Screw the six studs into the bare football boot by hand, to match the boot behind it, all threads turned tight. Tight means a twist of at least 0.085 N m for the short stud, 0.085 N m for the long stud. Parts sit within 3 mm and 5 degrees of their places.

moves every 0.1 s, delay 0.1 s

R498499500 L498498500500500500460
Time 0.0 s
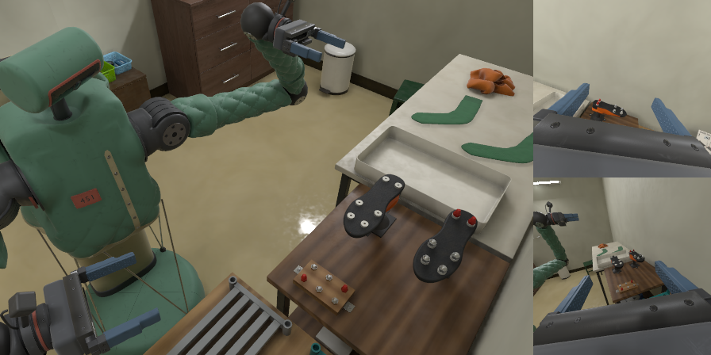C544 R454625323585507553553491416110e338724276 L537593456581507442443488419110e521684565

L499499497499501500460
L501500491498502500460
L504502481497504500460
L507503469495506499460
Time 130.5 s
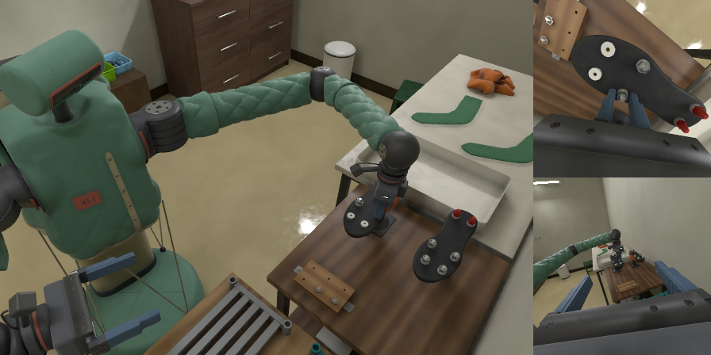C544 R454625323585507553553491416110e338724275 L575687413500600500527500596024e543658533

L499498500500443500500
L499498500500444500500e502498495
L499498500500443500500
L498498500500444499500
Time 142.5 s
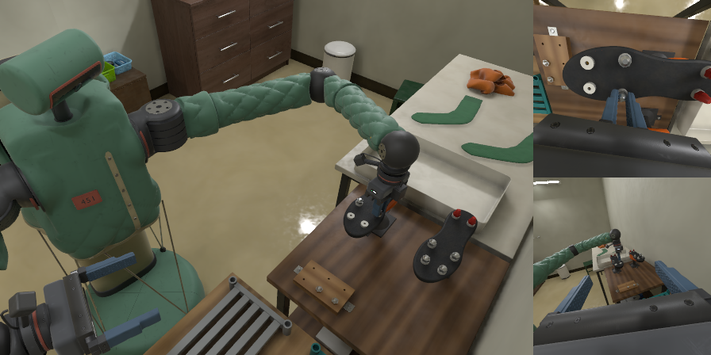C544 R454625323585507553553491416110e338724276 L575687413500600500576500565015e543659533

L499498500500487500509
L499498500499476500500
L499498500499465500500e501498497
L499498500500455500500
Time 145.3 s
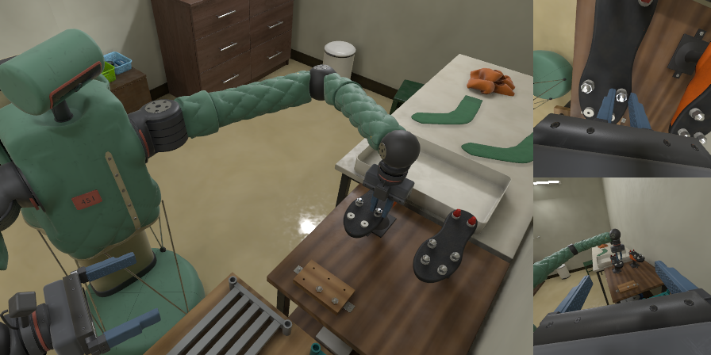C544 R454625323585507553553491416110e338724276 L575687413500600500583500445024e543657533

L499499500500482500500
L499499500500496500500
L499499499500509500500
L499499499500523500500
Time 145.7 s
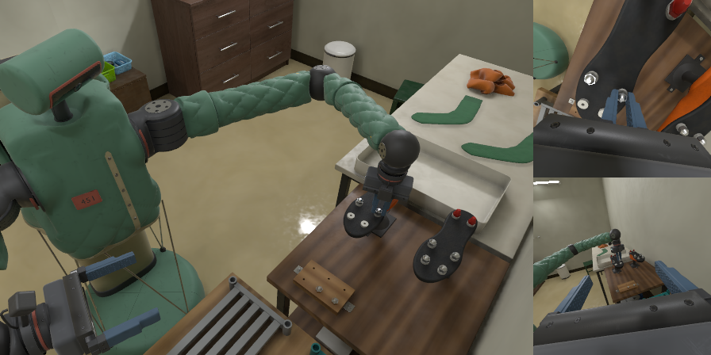C544 R454625323585507553553491416110e338724276 L575687414500600500593500462015e543657533

L499499499500535499500
L499499500500547499500e502500495
L499499500500554499500
L499499500500557500500
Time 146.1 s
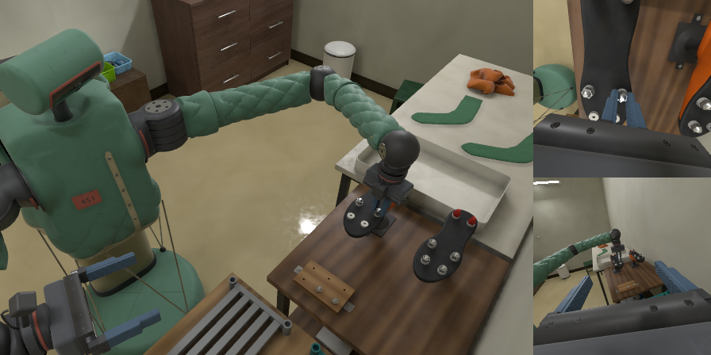C544 R454625323585507553553491416110e338724276 L575687414500600500560500420015e543658533

L499499499500558500500e502500495
L499499499500557500500
L499499500500556499500
L499499500499558499500
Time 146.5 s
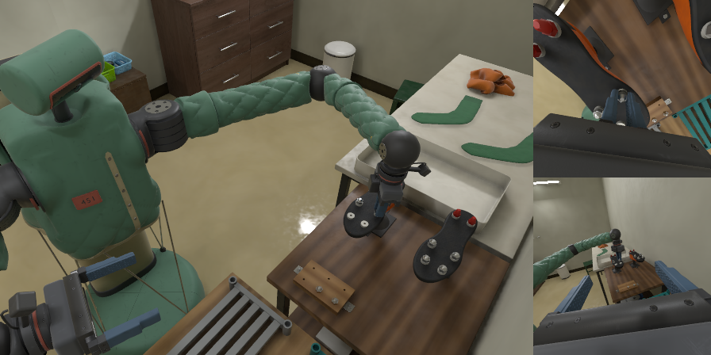C544 R454625323585507553553491416110e338724276 L575687413500600500494500400015e543657533

L499499500500557500500
L499499500500557500500e502499495
L499499500500558500500
L499499500500558500500
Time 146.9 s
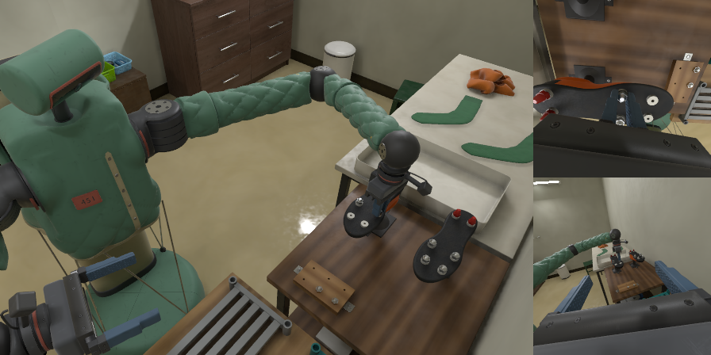C544 R454625323585507553553491416110e338724276 L575687413500600500417500444015e543658533

L499498500500557500500
L499498500500557500500
L499498500500556499500e502500495
L500499500500556499500
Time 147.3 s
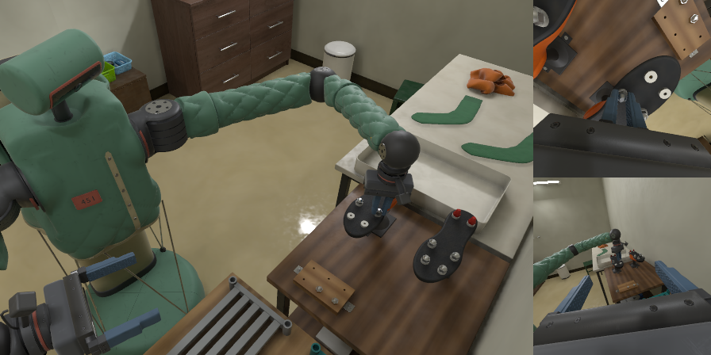C544 R454625323585507553553491416110e338724276 L575687413500600500401500513015e543659533

L500498500500557500500
L500498500500556500500e502500495
L500498500500556500500
L500498500500556499500
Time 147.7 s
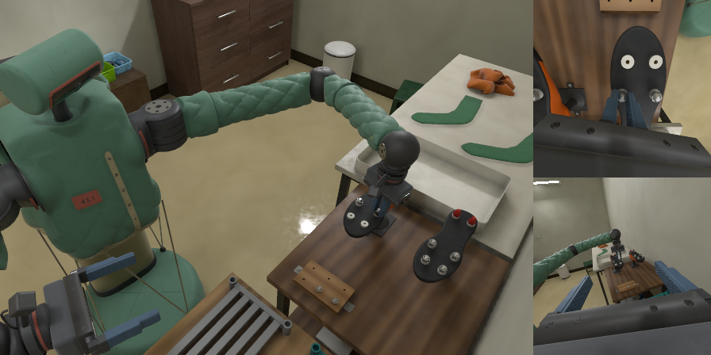C544 R454625323585507553553491416110e338724276 L575687413500600500450500586015e543658533

L500498500500556499500
L500498500500557499500e502501495
L500498500500555500500
L500498500500550500500
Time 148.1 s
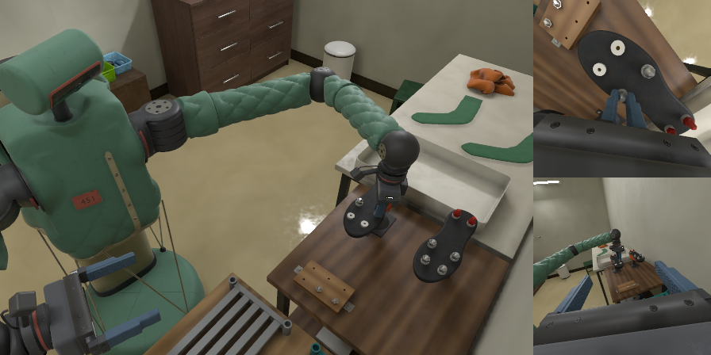C544 R454625323585507553553491416110e338724276 L575687414500600500518500598015e543659533

L500498500499543499500
L500498499499530499500e501498497
L500498499500519499500
L500498499500509499500
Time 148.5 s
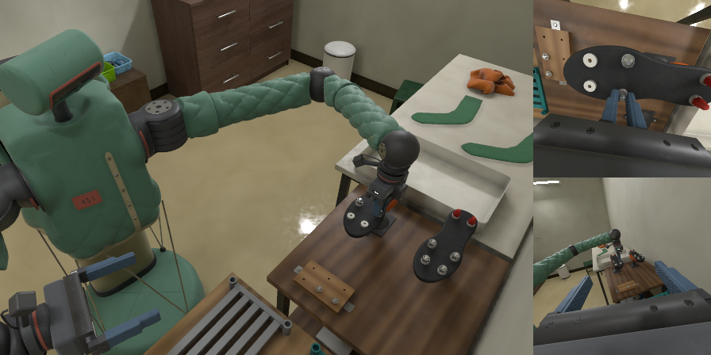C544 R454625323585507553553491416110e338724276 L575687414500600500571500571015e543659533

hold
hold
L500498500500494499510
L500498500500487499509
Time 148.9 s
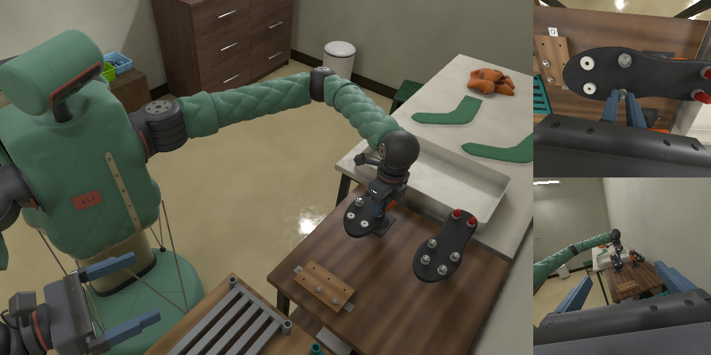C544 R454625323585507553553491416110e338724276 L575687414500600500576500565015e543659533

L500498499499476500500
L499498499499465500500
L498498501500454500500
L498498501500447499500
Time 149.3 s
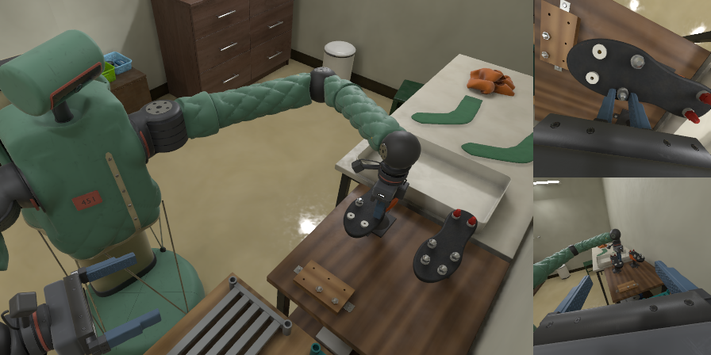C544 R454625323585507553553491416110e338724275 L575687413500600500545500589024e543659533

L498498500500444500500e502499495
L499498500500443500500
L499498500500443500500
L498499500500444500500e502499495
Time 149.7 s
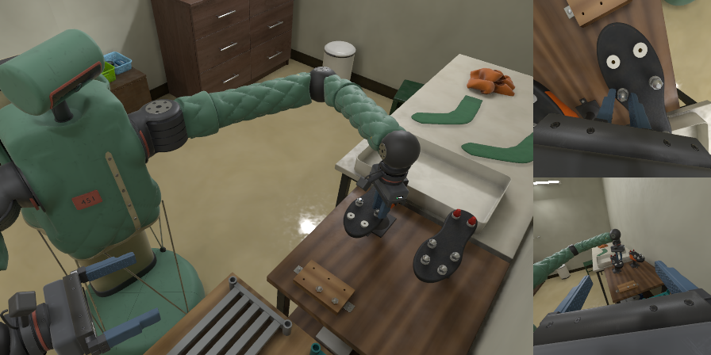C544 R454625323585507553553491416110e338724276 L575687413500600500467500594024e543659533

L498498500500444500500
L499497500500444500500
L499498500500442500500
L499498500500442500500e502500495
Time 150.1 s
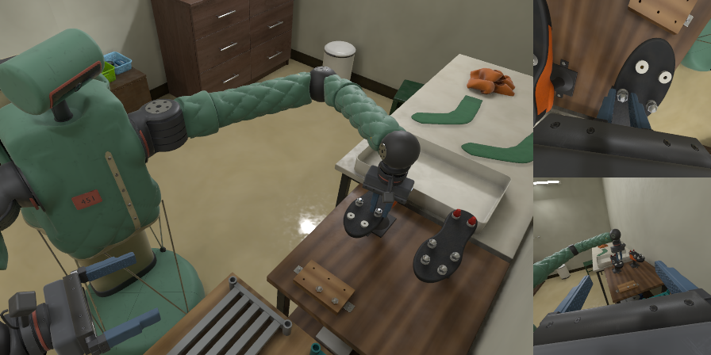C544 R454625323585507553553491416110e338724276 L575687413500600500409500542024e543658533

L498498500500443500500
L498498501500443499500
L498498501500444499500e501498497
L499498500500444500500
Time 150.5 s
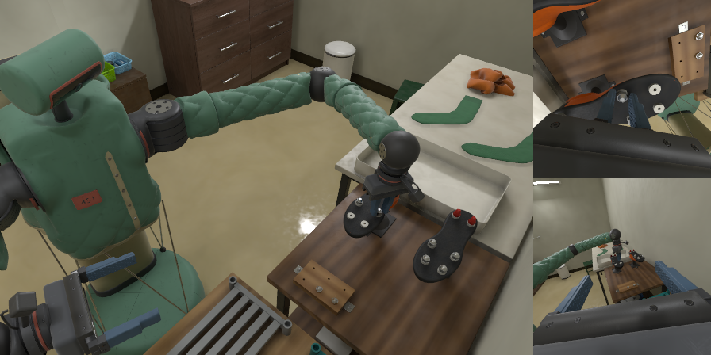C544 R454625323585507553553491416110e338724276 L575687413500600500407500462024e543658533

L499498500499444500500
L499498500500443500500
L499498500500444500500
L499498500500444500500e502497495
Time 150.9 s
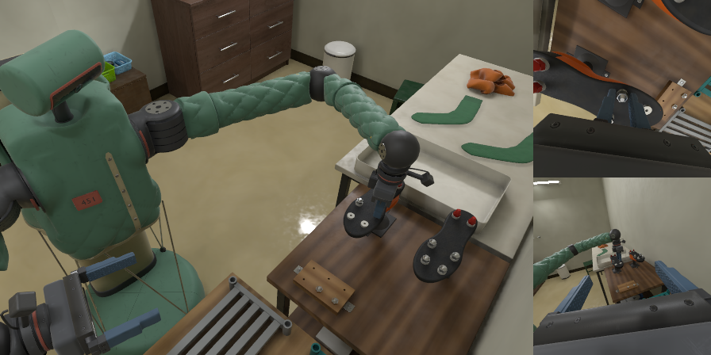C544 R454625323585507553553491416110e338724275 L575687413500600500463500407024e543658533

L498499500500443500500
L498498500500443500500
L498499500500443500500
L499498500500445500500
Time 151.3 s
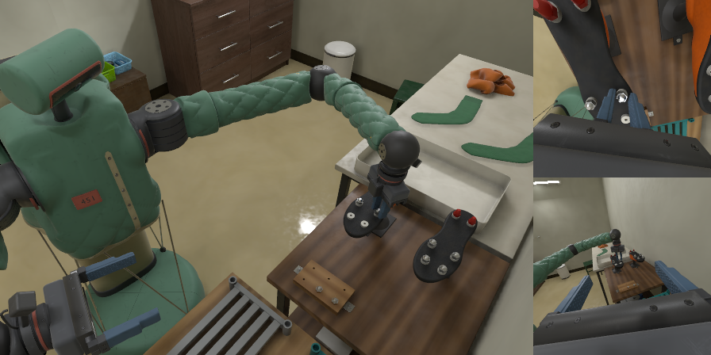C544 R454625323585507553553491416110e338724276 L575687413500600500543500410024e543657533

L499498500500450500500
L499497500500458500483e502499495
L499498500500469500500
L498498500500482500500
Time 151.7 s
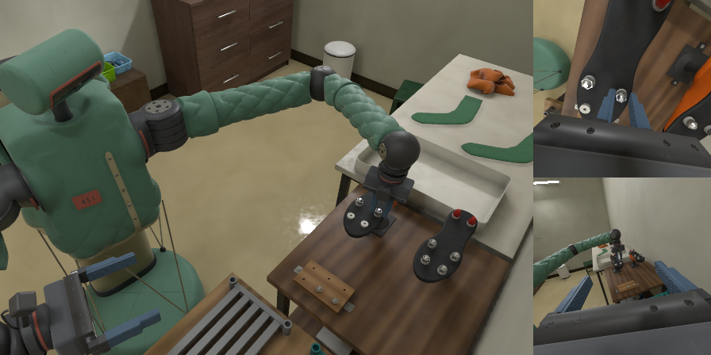C544 R454625323585507553553491416110e338724276 L575687413500600500590500456024e543658533

L498498500500497500500
L499498500500509500500
L499498500500523499500
L499498500500535499500
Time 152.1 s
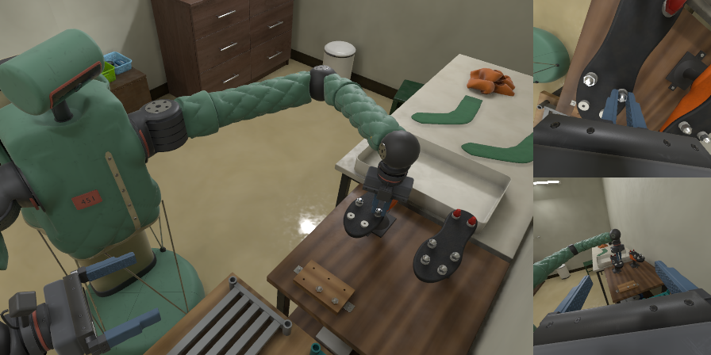C544 R454625323585507553553491416110e338724276 L575687414500600500590500456015e543658533

L499498500500546500500e502499495
L499498500500554500500
L499498500500557500500
L499498500500557500500
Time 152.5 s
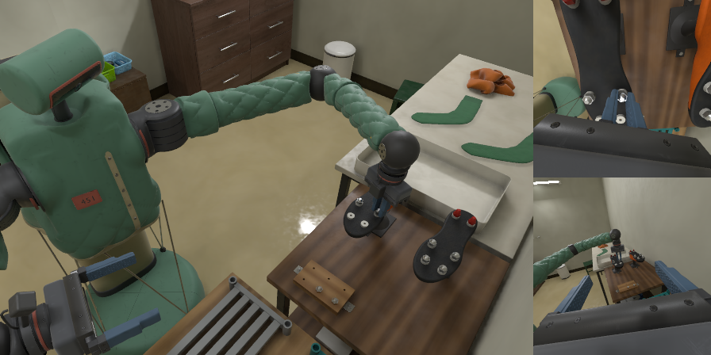C544 R454625323585507553553491416110e338724276 L575687414500600500542500409015e543657533

L499498500499557500500e501499497
L499498500499558500500
L499498500500557499500
L499498500500556499500
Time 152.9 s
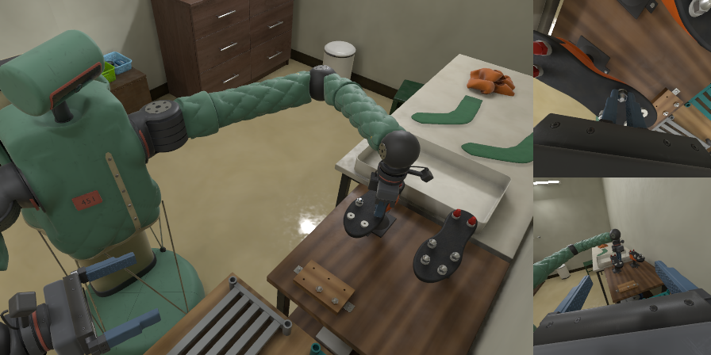C544 R454625323585507553553491416110e338724275 L575687413500600500462500407015e543657533

L499498500500556500500
L499498500500558500500e502498495
L499498500500556499500
L499498500500558499500
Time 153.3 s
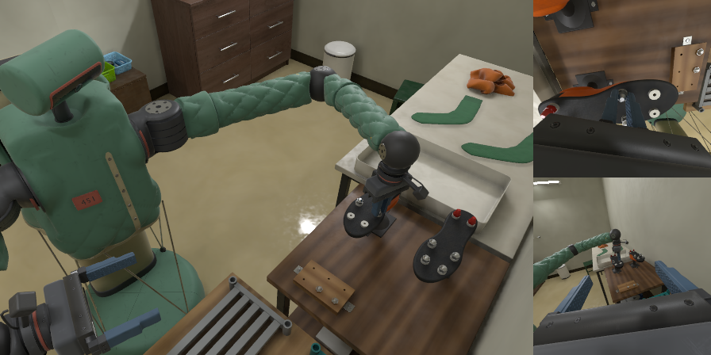C544 R454625323585507553553491416110e338724276 L575687413500600500407500464015e543658533

L499498500500556500500
L499498500500557500500
L499498500500557500500
L500498500500556500500e502499495
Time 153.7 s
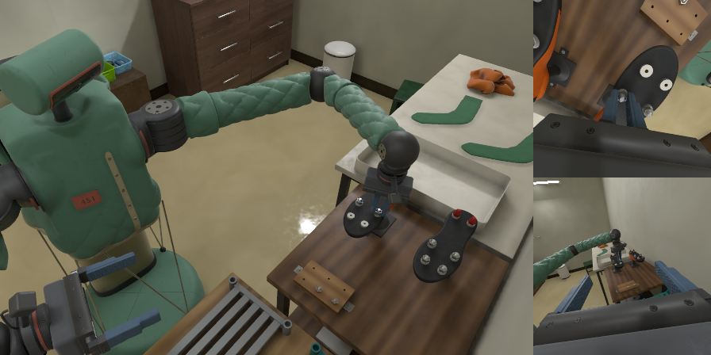C544 R454625323585507553553491416110e338724276 L575687413500600500410500544015e543658533

L500498500500556500500
L500498500500555500500
L500498500500551499500
L500498500500543499500
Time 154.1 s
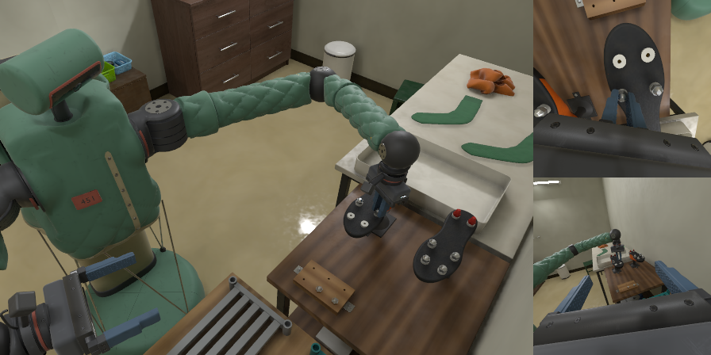C544 R454625323585507553553491416110e338724276 L575687413499600500468500595015e543658533

L500498500500531499500
L499498500500520500500
L498498500500510500500
hold
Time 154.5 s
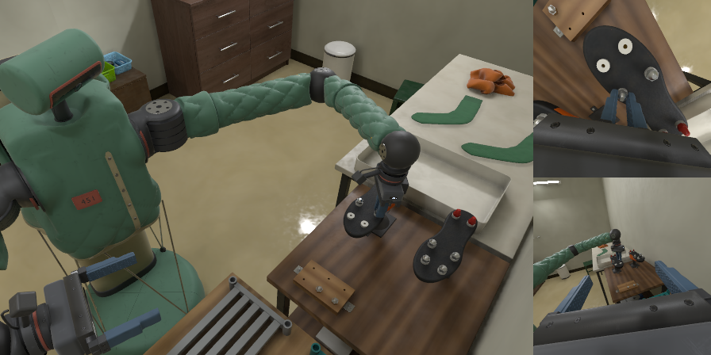C544 R454625323585507553553491416110e338724276 L575687413500600500507500600016e543659533

hold
L498497500500501500511
L498496500
L498492500
L498488499e502495495
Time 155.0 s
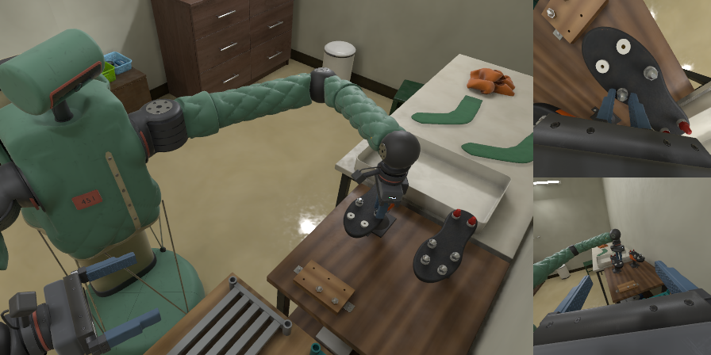C544 R454625323585507553553491416110e338724276 L575687413500600500508500600027e543659533

L497481498500499500500
L493475494500497500500
L481474483500491500500
L469478472500485500500
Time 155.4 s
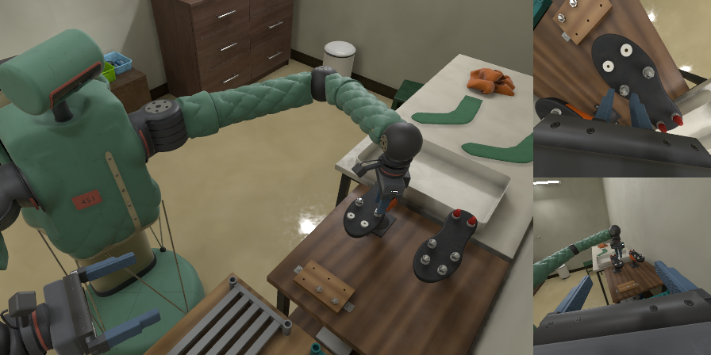C544 R454625323585507553553491416110e338724276 L573679411500600500505500600027e544657531

L459485463500480500500
L453491457500476500500e513493458
L451498455500474500500e512492457
L451503456500474500500e511494455
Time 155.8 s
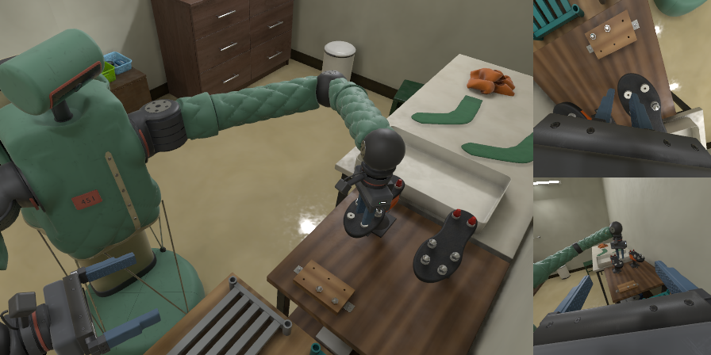C544 R454625322585507553553491416110e338724276 L557674395500600500475500597027e548654519

L453515459500474500500e510501457
L459526462499474500500e508505461
L468541471499474500500e506512472
L477553480499475500500e504518479
